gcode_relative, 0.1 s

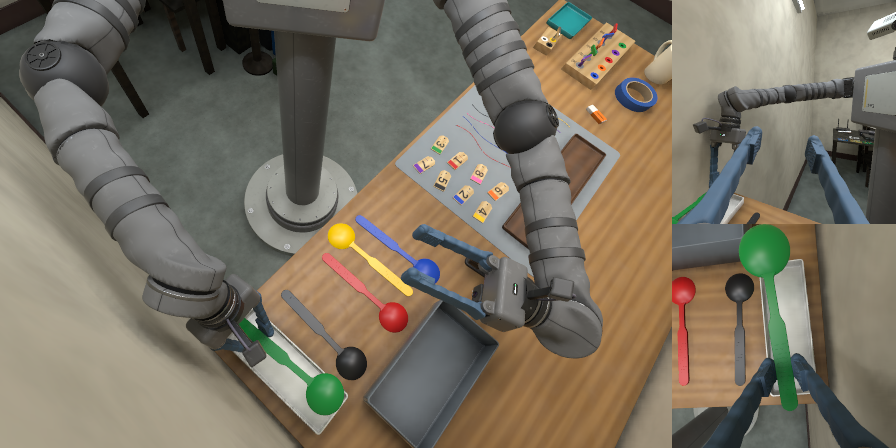R 703 -32 103, 17 27 -95, 82 -57 -2, 20. L 594 210 297, -32 -94 13, -94 30 -14, 60. Camera 760 47 787, -39 7 -92, -4 99 9

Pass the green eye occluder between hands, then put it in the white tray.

T1 G91 G1 X0.9 Y-1.0 Z-8.5 A-1.9 B1.0 C-1.0 S0.2
